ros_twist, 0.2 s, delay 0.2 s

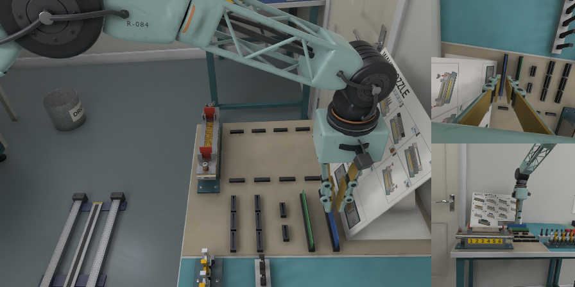R 1060 200 84, 0 0 -100, -100 0 0, 16. Camera 868 -335 766, -9 73 -67, 100 4 -9

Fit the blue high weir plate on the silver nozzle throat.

twist: {linear: {x: -0.007, y: 0.001, z: -0.071}, angular: {x: 0.00, y: 0.00, z: 0.00}}
gripper: {position: 0.016}
